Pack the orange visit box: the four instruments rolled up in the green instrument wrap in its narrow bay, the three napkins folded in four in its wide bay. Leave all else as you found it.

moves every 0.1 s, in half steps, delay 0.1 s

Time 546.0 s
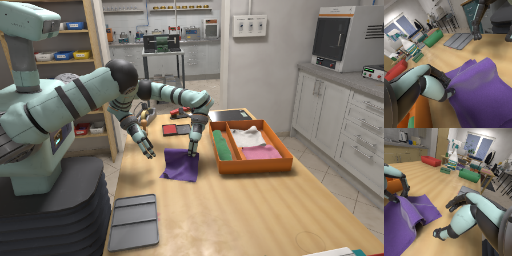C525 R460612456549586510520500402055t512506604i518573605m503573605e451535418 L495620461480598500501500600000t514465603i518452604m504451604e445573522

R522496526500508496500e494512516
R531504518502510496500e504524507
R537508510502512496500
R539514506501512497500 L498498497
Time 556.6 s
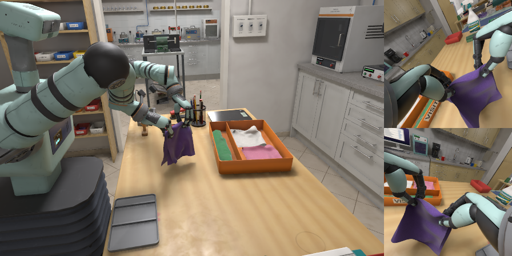C525 R478594451528586543587497451000t513528606i518541605m504542606e455522382 L488593468490597476414504550000t513465603i518452604m504451604e427556549

R513496491498472497500 L492496503498470497500
R513498491498472497500 L494496502498470497500e496484500
R515498493500470496500 L493498500500470496500
R516496495500470496500 L493498500501472497500
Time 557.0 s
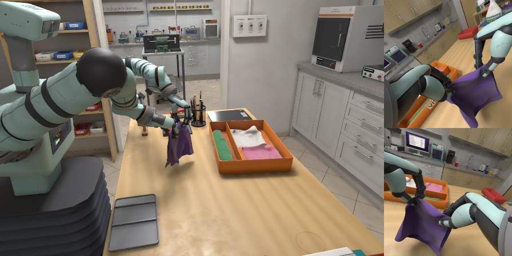C525 R481594450520586547595494471000t513528606i518541605m504542606e456523373 L487593469498596473404506529000t513465603i518452604m504451604e425552551

R516496495501470497500 L493498500501472497500
R517498496501470497500 L493498500500470496500
R517498496501472494500 L492496498500472496500
R514496496500478496500 L494496499501478497500
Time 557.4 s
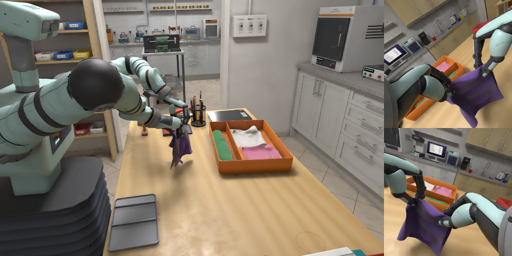C525 R484594450511586550599491494000t513528606i518541605m504542606e456527363 L486594470507596474401509507000t513465603i518452604m504451604e426550550

R510496496501484497500 L496496498501482497500
R503496498502492499500
hold
hold
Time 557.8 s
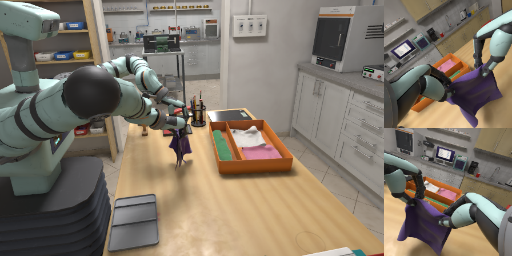C525 R486594449508585552599489503000t514528606i518541605m504542606e456529358 L486593469511596475401511497000t513465603i518452604m504451604e427549549

hold
hold
hold
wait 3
R498498501500498500500
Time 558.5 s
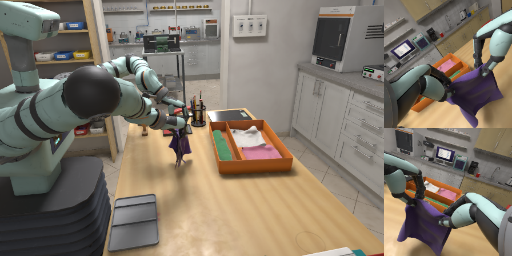C525 R486594449508585552599489503000t514528606i518541605m504542606e456529358 L486593469511596475401511497000t513465603i518452604m504451604e427549549

R498496501
Re501506497 L497496499e501504502
Re500510496 Le501506502
Re500512496 L497496499e503510501
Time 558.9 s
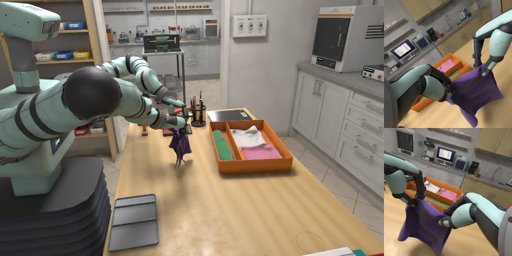C525 R486594450507585552599489504000t514528606i518541605m504542606e456529358 L485593469511596475401511497000t513465603i518452604m504451604e427549549

R499494498e498512494 Le504512502
Re497512495 L497494499e504514502
Re498516494 Le506516501
Re498518494 Le506516501
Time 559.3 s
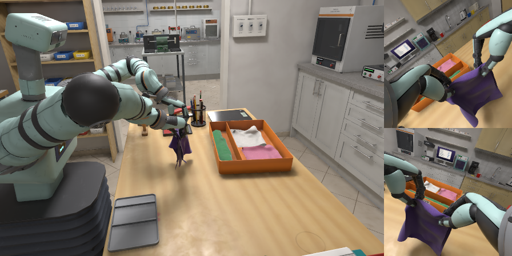C525 R487594449507585552599489504000t514528606i518541605m504542606e455532357 L485593470511596475401511497000t513465603i518452604m504451604e428552549

R497494499e498520494 L497492499e506518501
Re498524494 Le508522502
R497494499e498524494 Le507522500
Re498526494 Le507522500
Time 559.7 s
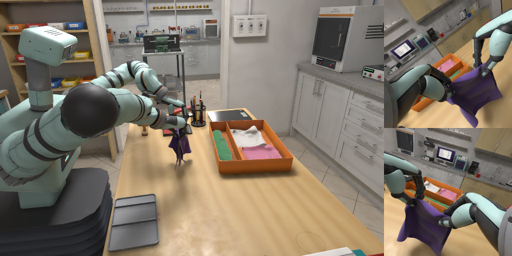C525 R486594449507585552599489504000t514528606i518541605m504542606e455536355 L485593470511596475401511497000t513465603i518452604m504451604e429556550

Re500528493 Le509524499
Re501530494 Le510526501
Re501528494 Le509526499
R497498499e502530496 Le511526498
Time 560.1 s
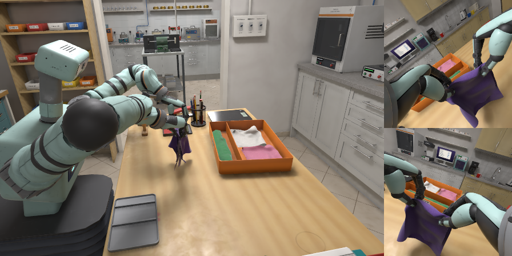C525 R486594449507585552599489504000t514528606i518541605m504542606e454541353 L485593470511596475401511497000t513465603i518452604m504451604e430561550

R497498499e502532496 L499498498e511526498
Re504534495 Le511528498
Re505536497 Le512530497
R497498499e505532497 L497496499e511528498
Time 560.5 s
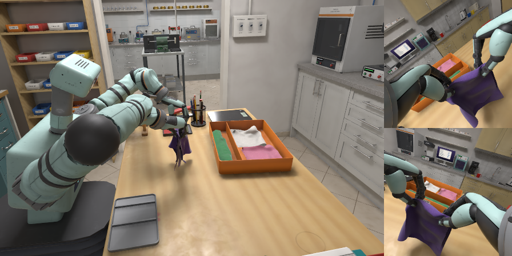C525 R486594449507585552599489504000t514528606i518541605m504542606e454548352 L486593470511596475401511497000t513465603i518452604m504451604e432566550

Re504526500 Le511522498
L497498499
R497498499e506512501 Le506510498
Re506510501
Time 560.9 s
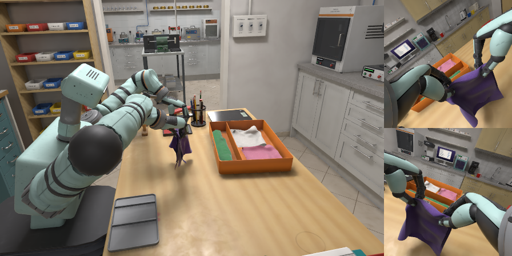C525 R486594449507585552599489504000t514528606i518541605m504542606e454553351 L486593470511596475401511497000t513465603i518452604m504451604e434570549

hold
hold
hold
hold
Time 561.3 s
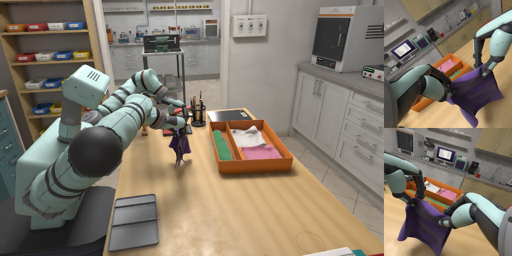C525 R486594449507585552599489504000t514528606i518541605m504542606e454554351 L485593470511596475401511497000t513465603i518452604m504451604e434571549

hold
hold
hold
R499498498
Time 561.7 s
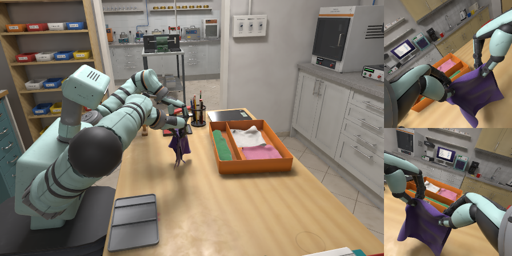C525 R486594449507585552599489504000t514528606i518541605m504542606e455554351 L485593470511596475401511497000t513465603i518452604m504451604e434571549

R502498499 L500498500
R508500502501500497500 L508500502499498498500
R520504506500500493500 L520504506498498494500
R534508509499500491500 L533506510499500491500
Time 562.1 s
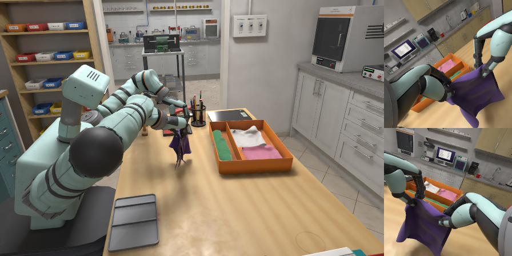C525 R488594450508585552599488504000t514528606i518541605m504542606e455554352 L487594470513596474401512496000t513465603i518452604m504451604e434571549

R543510511501502490500 L542508514501500490500
R545512511501502490500 L548510512501500490500
R546510509500500493500 L547510510500500493500
R548508508498500494500 L547508510500498496500
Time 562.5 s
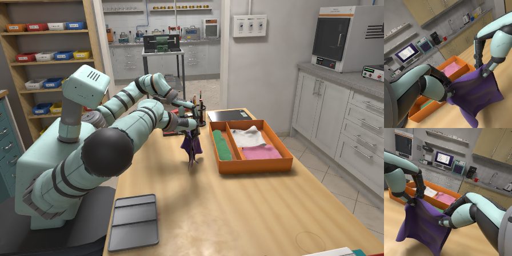C525 R498597452514585552598481503000t514528606i518541605m504542606e459556355 L497596473519595475402518497000t513465603i518452604m504451604e436575550

R548508508 L549508509500498496500
R548510508500500496500 L548510508501500494500
R548510508500500496500 L548510508500500496500
R548510505 L548510508500500496500
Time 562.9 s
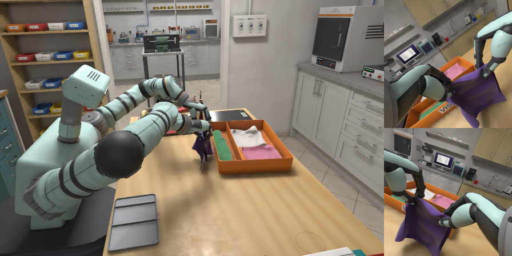C525 R509600454517585551598479504000t514528606i518541605m504542606e463559358 L508599475521594475402521496000t513465603i518452604m504451604e440580549

R546510506501500497500 L546512506500500496500
R545512504500502496500 L545514504
R544514503 L546514506498500497500
R546514501499500498500 L545514504
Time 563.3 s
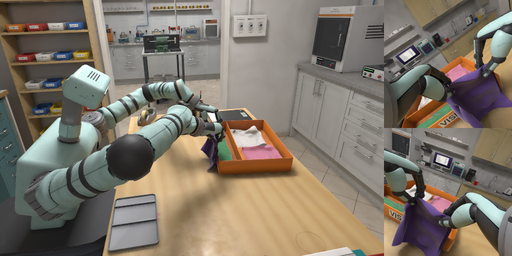C525 R520603456518585550597477503000t514528606i518541605m504542606e467563361 L519602476523594474403523496000t513465603i518452604m504451604e444584547

R547516503499500498500 L545516504
R547514503498500497500e517518523 L547514503498500497500
R544512503500500496500e515516524 L548512505
R544508503500502496500 L546510506498500494500
